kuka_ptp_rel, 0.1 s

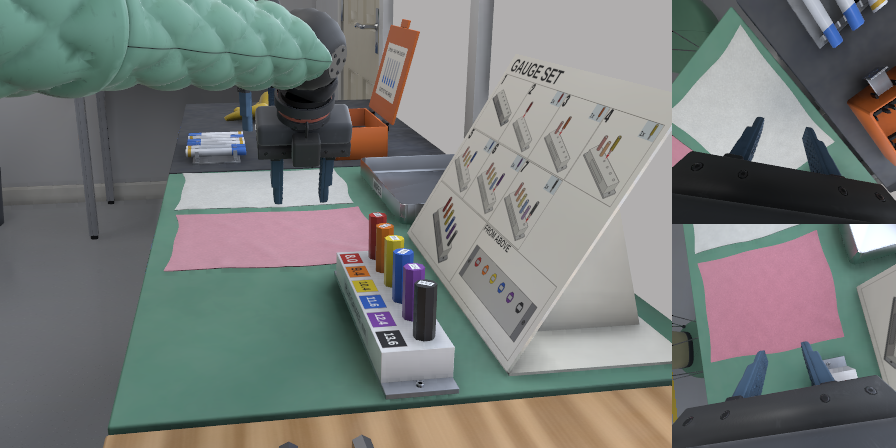R joints 112 47 -109 109 -61 62 -39, 735 -118 105, -2 44 -90, 100 5 0, 47. L joints 91 67 -80 114 95 -100 -3, 684 386 106, 0 0 -100, 78 63 0, 54. Torso joints 463. Base. Camera 692 -1043 362, 9 95 -31, 100 -10 0

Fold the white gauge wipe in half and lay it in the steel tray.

R: PTP_REL {A1 0.46, A2 -2.60, A3 -0.43, A4 0.21, A5 -1.14, A6 -0.21, A7 2.81}
R: GRIP(49.3)
L: PTP_REL {A1 -0.26, A2 0.18, A3 -0.05, A4 0.16, A5 -0.33, A6 0.38, A7 -2.84}
